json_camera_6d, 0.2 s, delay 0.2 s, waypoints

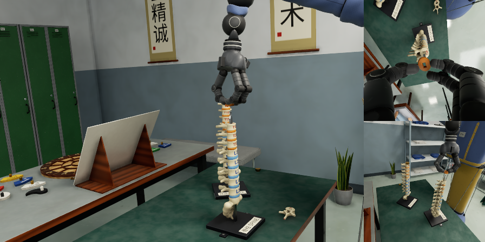R 156 -56 1114, -6 100 6, 56 9 -82, 19, tips 0 -23 159, 15 21 160, -15 16 159. Base. Camera 596, -7 -98 -18
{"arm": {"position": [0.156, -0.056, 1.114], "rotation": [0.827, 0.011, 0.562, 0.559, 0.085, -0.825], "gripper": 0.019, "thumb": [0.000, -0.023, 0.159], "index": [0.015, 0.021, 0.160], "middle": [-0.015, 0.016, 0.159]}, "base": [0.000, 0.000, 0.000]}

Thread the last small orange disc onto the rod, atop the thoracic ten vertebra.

{"arm": {"position": [0.158, -0.049, 1.113], "rotation": [0.826, 0.012, 0.564, 0.562, 0.080, -0.823], "gripper": 0.004, "thumb": [0.000, -0.020, 0.158], "index": [0.015, 0.017, 0.159], "middle": [-0.015, 0.016, 0.160]}, "base": [0.000, 0.000, 0.001]}
